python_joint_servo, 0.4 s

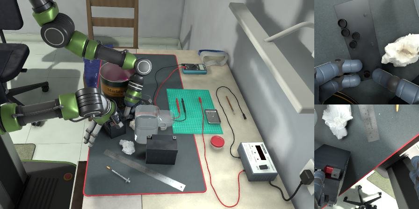R joints -19 -8 101 33 -64 142, 408 -30 97, -12 13 -98, -59 -81 -4, 126, tips 0 -74 146, 12 74 147, -12 74 146. L joints -1 15 59 35 -93 59, 506 145 5, 0 0 -100, -47 -88 0, 14, tips 0 16 129, 12 -15 131, -12 -15 131. Torso joints 724. Base. Camera 555 -709 862, 5 74 -67, 100 0 7
right.servo_j([-0.335, -0.148, 1.769, 0.576, -1.117, 2.470])
right.gripper.move(0.126)
right.move_thumb(0.000, -0.074, 0.146)
right.move_index(0.012, 0.074, 0.147)
right.move_middle(-0.012, 0.074, 0.146)
left.servo_j([-0.024, 0.267, 1.024, 0.612, -1.631, 1.031])
left.gripper.move(0.014)
left.move_thumb(0.000, 0.016, 0.129)
left.move_index(0.012, -0.015, 0.131)
left.move_middle(-0.012, -0.015, 0.131)
torso.move(0.724)
base.move(0.000, 0.000, 0.000)

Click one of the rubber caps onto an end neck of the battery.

right.servo_j([-0.342, -0.133, 1.756, 0.567, -1.118, 2.482])
right.move_thumb(0.000, -0.073, 0.146)
right.move_index(0.012, 0.074, 0.146)
left.move_middle(-0.012, -0.016, 0.130)
